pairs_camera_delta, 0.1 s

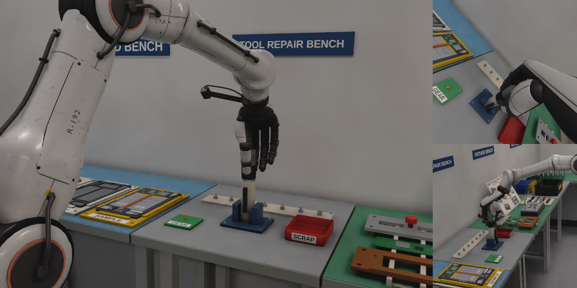R 82 62 1108, 0 98 18, 15 -17 97, 28, tips 21 43 176, 30 93 178, 6 93 178, -18 88 173, -39 90 155. Camera 422, 1 -98 -18

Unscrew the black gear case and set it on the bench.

position x=+1 y=-1 z=-1 rotation rx=+0.0 ry=-14.4 rz=-2.1 grip=-15 thumb thumb_x=+1 thumb_y=+19 thumb_z=-5 index index_x=-1 index_y=-13 index_z=-3 middle middle_x=+1 middle_y=-7 middle_z=-2 ring ring_x=+0 ring_y=+0 ring_z=+0 little little_x=+0 little_y=+0 little_z=+0
